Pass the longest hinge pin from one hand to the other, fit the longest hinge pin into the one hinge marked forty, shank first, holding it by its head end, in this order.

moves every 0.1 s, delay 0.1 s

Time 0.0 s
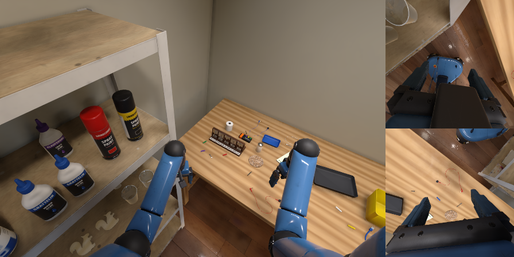C545 R595685350500600500401500487094e564651281 L482692354500600500599500513094e457645279

hold
B501500499
B504498497
R500500500 B507496493
B510494490
B514493486
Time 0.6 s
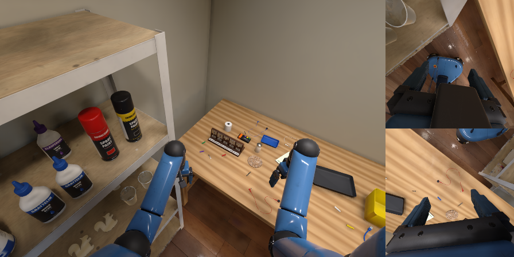C545 R595684351500600500401500487094e565651281 L482692354500600500599500513094e458645280

B518491483
B521490480
B523488478
B525487475
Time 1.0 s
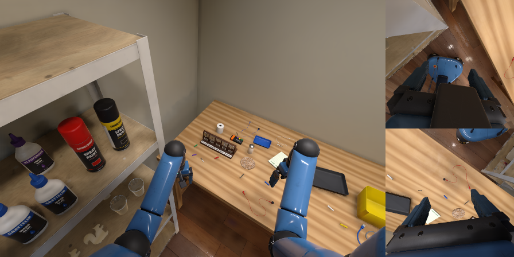C545 R595685350500600500401500487094e564651281 L482692354500600500599500513094e457645279

B527485473
B530484471
B532483469
B533482468
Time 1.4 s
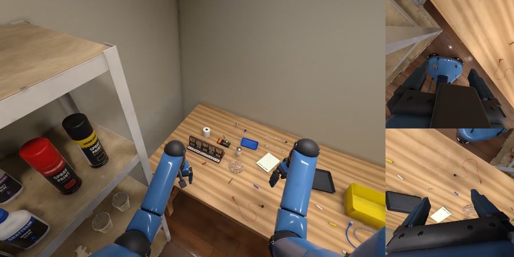C545 R595685350500600500401500487094e564651281 L482692354500600500599500513094e458645279

B533482467
B534482466
B535481465
B535481466
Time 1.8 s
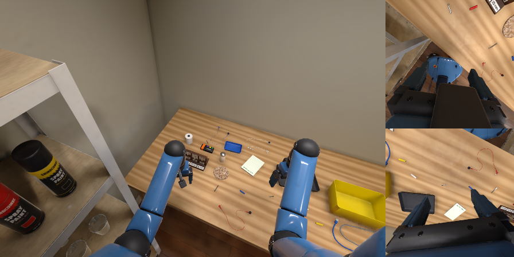C545 R595685350500600500401500487094e564651280 L482692354500600500599500513094e458645279

B535481466
B534482467
B533482468
B531483469
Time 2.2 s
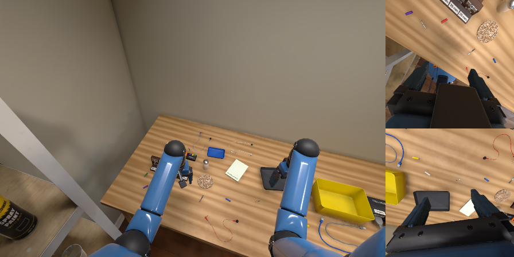C545 R595685350500600500401500487094e564651280 L482692354500600500599500513094e457645279

B530484470
B528486473
B525487475
B523488477
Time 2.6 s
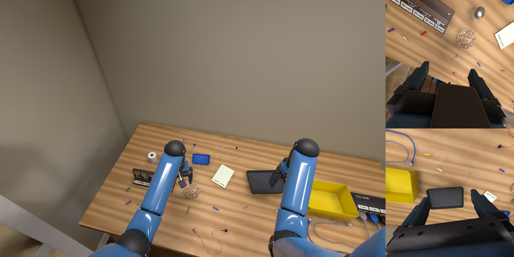C545 R595685350500600500401500487094e564651280 L482692354500600500599500513094e457645279

B521489480
B517491483
B514493486
B511495490
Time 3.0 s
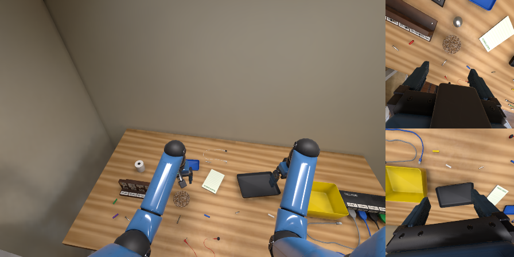C545 R595685350500600500401500487094e564651280 L482693354500600500599500513094e457645278

B507496493
B503498496
hold
hold
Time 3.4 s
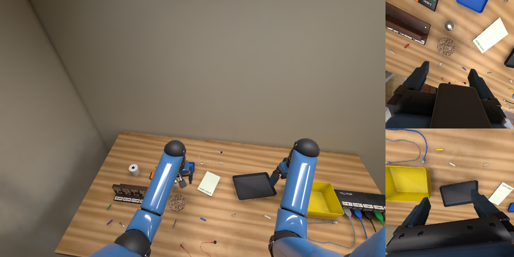C545 R595685350500600500401500487094e564651280 L482693354500600500599500513094e457645278

hold
hold
hold
R489502505500501500460 L495501500500499498460
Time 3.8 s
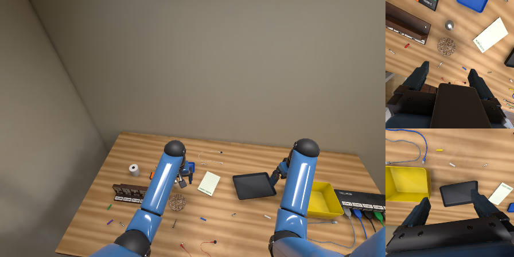C545 R595685350500600500401500487094e564651281 L482692354500600500599500513094e458645279

R477504510500503500460 L490502500500499495460
R467506512500504500460 L486503499500499493460
R459507513500504500500 L484503499500498492460
R451508513500505500460 L482502499501498491460
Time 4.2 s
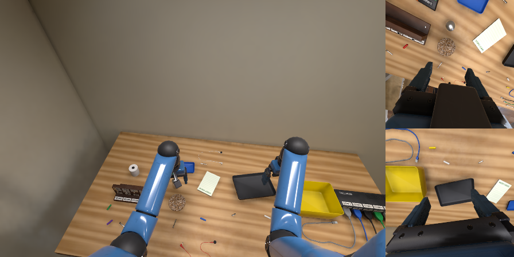C545 R586687354500600500400500490090e561651281 L478693354506600500599494515071e454646277

R446509513500506500460 L481501499501497490461
R444511510501506500460 L479501498502497489500
R443511507501506501473 L477500497503497488500
R442511502500506501500 L476498496504496487500
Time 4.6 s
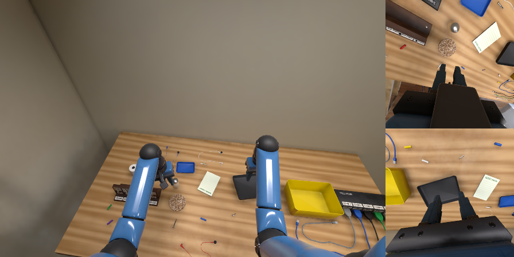C545 R563691359501600500400501499032e554651282 L470694354522598503596478518018e448649273

R442511499500506501500 L475496496505495487500
R442512495500506501500 L476495496505495487500
R443513492501505500500 L478494495506496488500
R444513488501505500500 L480492495506496490500
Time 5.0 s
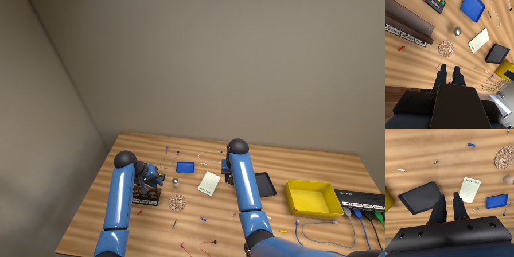C545 R537696359500600499400500508020e546652281 L459693352540591511588458522018e441652267

R445513484500506501500 L481491495506496491500
R446514481500506501500 L482491495506496491500
R447514479500506501500 L484491496507496492500
R449514476500506501500 L485492496506496493500
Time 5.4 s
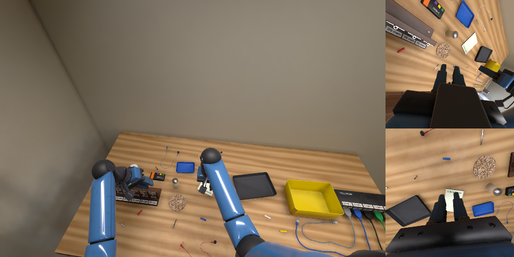C545 R512703352501600500401501517020e540652278 L450689350552582523579443523018e437654260

R452514473500506501500 L486492496506496494500
R457514472500505501500 L488491496506497494500
R463513473500505501500 L489491496505497495500
R469513474500505501500 L491493496504497496500
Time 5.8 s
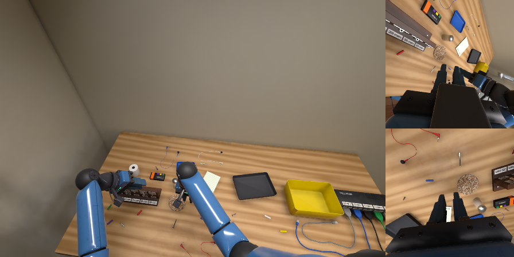C545 R491709340500600500403500526020e534653274 L444685348559574534571433521018e436655254

R473513477500504501500 L492493497504498496500
R480516481 L493494497504498497500
R486519487500501500500 L494495497503498498500
R493519493500501500500 L494495498503499498500
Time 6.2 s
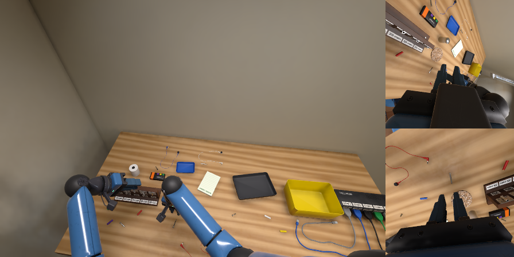C545 R479716330500600500405500531020e532653270 L440682347561568541567428519018e436656251

R498517498 L494495499503499498500
R500515500 L495496498502498498500
R500512500 L496496498502498498500
R500507500
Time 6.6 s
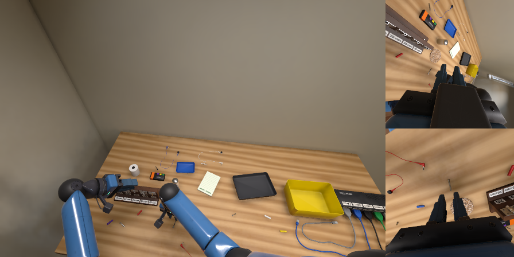C545 R477724328500600500405500532020e530653270 L437680346562564545564425518018e436656249

L499499499
hold
hold
hold
R500510500
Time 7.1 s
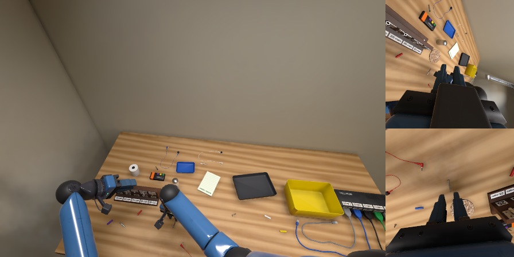C545 R477726328500600500405500532020e530653271 L436679345563563546563424518018e436656249

R500520500
R500522500500501500500
R500520501
R500518500
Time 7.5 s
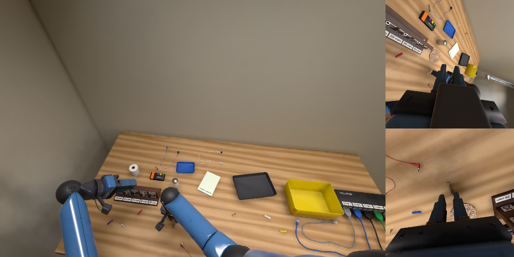C545 R477733328500600500406500533020e529652272 L436679345563563546563425518018e436656249

R500515500
R500512500
R500510500
R500506499
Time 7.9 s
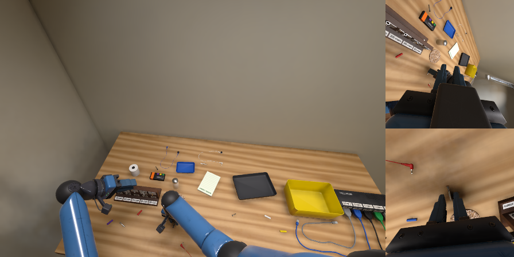C545 R477740329500600500406500533020e527651274 L436679345563563546563425518018e436656248

hold
hold
hold
hold
R500504500500497501500
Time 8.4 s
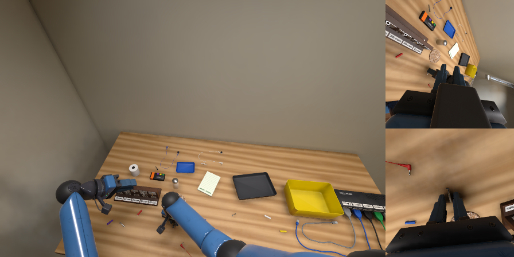C545 R476741328500600500406500533020e526650275 L436679345563563546563425518018e436656249

R500507501500495501480
R500505501500497500500
hold
hold
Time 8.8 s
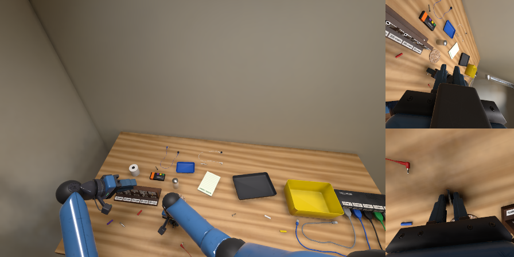C545 R477743329500600500404500529020e526650276 L436679345563563546563425518018e436656249

hold
hold
R500498500
R500488500
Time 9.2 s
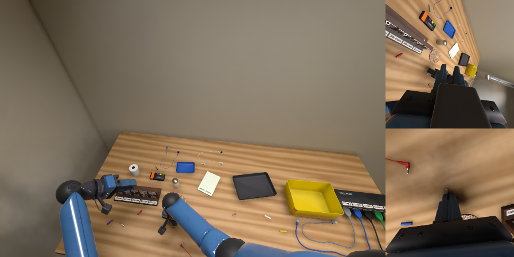C545 R477743329500600500404500529004e526650276 L436679345563563546563425518018e436656249

R500476500
R498467501499501501500
R496460502498503502500
R493453504497505504500
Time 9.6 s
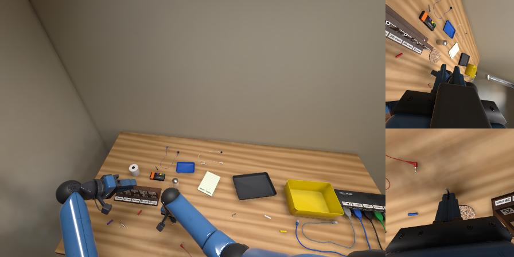C545 R476732329498600499405498530004e529652273 L436679345563563546563424518018e436656249

R490449507495508506500
R486446510494510508500
R483445513493512509500 L501500501
R482448515492513510500 L503503503
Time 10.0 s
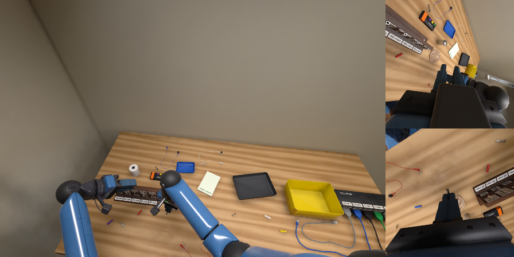C545 R471709333487599493410491542004e529652274 L437679345563563546563424518018e436656249

R481451517491514512500 L506505504
R480460521490516514500 L507506505
R479471525490517515500 L507507505
R481488527490517514500 L507506505
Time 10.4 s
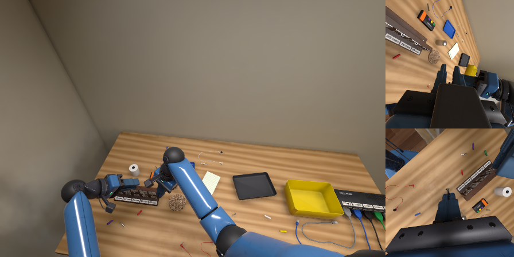C545 R462689341466593485425483564004e527648283 L439682347563563546563424518018e437656249

R485502526490515513500 L506505504
R488511522492513512500 L505505504501500499500
R491514518494511509500 L505504503
R494514515496508507500 L504504502
